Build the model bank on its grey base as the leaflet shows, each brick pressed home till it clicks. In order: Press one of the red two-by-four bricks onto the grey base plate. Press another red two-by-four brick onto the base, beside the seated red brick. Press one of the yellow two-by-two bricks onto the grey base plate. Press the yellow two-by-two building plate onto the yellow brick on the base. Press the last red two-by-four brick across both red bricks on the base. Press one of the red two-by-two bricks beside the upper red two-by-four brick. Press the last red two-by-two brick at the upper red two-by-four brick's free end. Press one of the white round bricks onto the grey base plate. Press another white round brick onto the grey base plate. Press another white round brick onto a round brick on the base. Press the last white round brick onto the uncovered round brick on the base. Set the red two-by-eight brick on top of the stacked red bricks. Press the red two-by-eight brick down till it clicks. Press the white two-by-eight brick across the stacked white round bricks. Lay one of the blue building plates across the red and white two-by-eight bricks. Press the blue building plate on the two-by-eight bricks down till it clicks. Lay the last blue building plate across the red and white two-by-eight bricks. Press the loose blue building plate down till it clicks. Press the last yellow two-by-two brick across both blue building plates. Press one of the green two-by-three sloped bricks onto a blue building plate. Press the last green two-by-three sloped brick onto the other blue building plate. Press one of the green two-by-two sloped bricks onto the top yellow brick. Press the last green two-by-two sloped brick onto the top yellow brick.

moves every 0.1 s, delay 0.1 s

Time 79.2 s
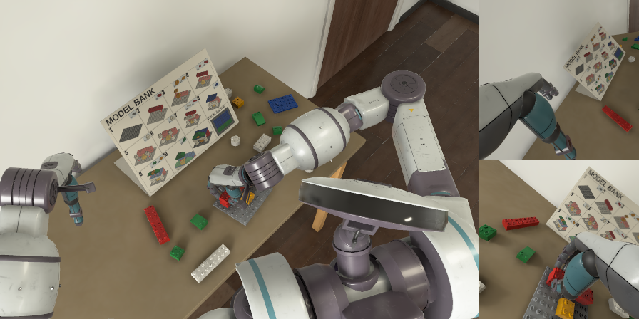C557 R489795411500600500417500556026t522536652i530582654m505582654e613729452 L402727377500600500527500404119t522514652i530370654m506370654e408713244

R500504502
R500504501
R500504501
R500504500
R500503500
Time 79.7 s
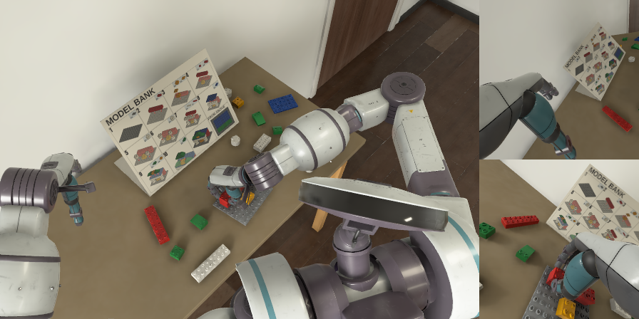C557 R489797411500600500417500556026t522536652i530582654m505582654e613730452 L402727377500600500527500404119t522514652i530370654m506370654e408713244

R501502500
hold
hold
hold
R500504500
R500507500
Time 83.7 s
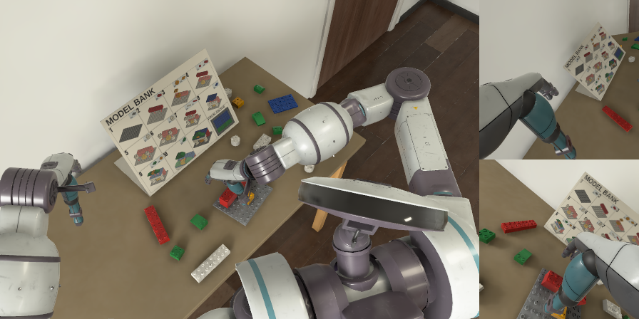C557 R491788412500600500415500553070t522498653i521623654m508554593e618724452 L402727377500600500527500404119t522514652i530370654m506370654e408713244

R538491521500487500500t500511500i500490500e560493494
R546491526500485500500t500511500i500490500e571492489
R552492529499483500500t500511500i500490500e577492483
R554494530499482500500t500511500i500489500e575494478
R554499531499481500500t500510500i500489500e571500475
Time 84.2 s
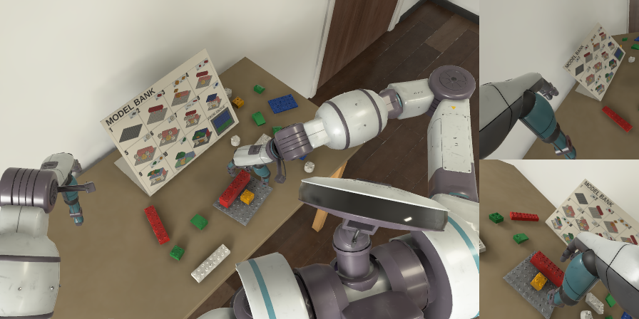C557 R509784422500600501406500534047t521514653i522608654m508554593e645721448 L402727377500600500527500404119t522514652i530370654m506370654e408713244

R554506531499481500500t500509500i500489500e565504473
R554511531499482500500t500501500i500494500e558507472
R554513531500482500500t500501500i500495500e550509472
R552515529500482499500t500501500i500496500e541513475
R549517527499483499500t500503500i500496500e533514478
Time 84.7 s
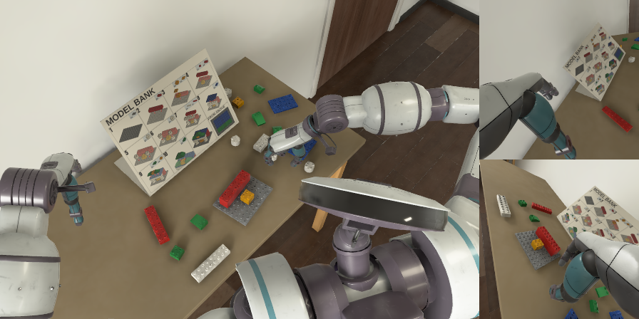C557 R539788439499600501400499499030t521523653i522593654m508554593e680724431 L402727377500600500527500404119t522514652i530370654m506370654e408713244

R541516524499485499500t500504500i500495500m500500499e524512483
R533516520499488499500t500499500i500500501m500501500e516510488
R522514513500492499500t500501500i500498500
R514513508500495499500t500500501i500501500m500500501
R507508503t500501500i500500499
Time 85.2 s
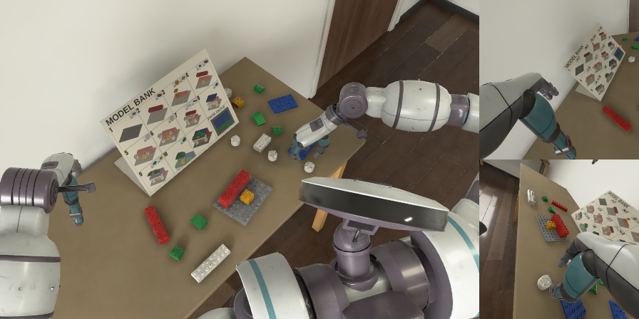C557 R556795448499600500402499479027t521525653i522591655m508555592e689728425 L402727377500600500527500404119t522514652i530370654m506370654e408713244

hold
R500501500
hold
hold
hold
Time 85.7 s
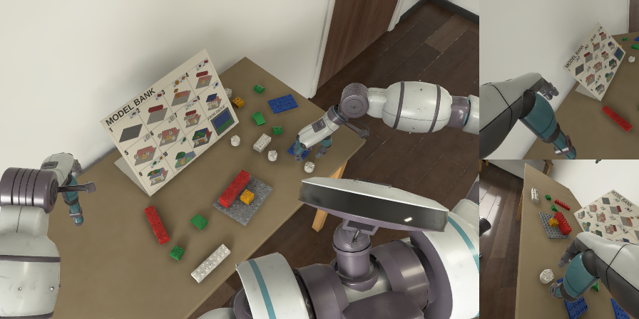C557 R557797449500600500403500477026t521526653i522591654m508554593e689729425 L402727377500600500527500404119t522514652i530370654m506370654e408713244

R501504495
R501509491
R502514490
R502514493t500501500
R501512496t500505500i500497500
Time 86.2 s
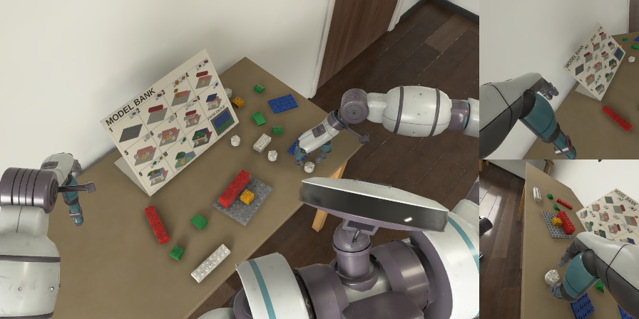C557 R558801446500600500403500477026t521526653i522591654m508554593e690731424 L402727377500600500527500404119t522514652i530370654m506370654e408713244

R500508498t500508500i501493501
R500504499t500510500i501490501
Rt500509500i501490500
Rt500501500i500497499
Rt501508497i501491497m500500497
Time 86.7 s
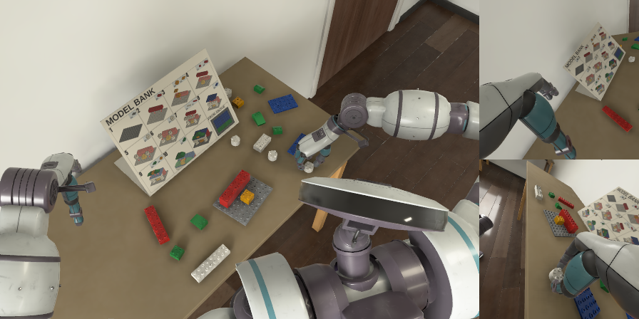C557 R558803445500600500403500477014t521534654i523583655m508554593e690732424 L402727377500600500527500404119t522514652i530370654m506370654e408713244

Rt502517495i503483495m500499496
Rt502521493i503480494
Rt502520494m500500496
R500496500t501514497i501487497m500500496
R500488500t501508498i501492498m500500496
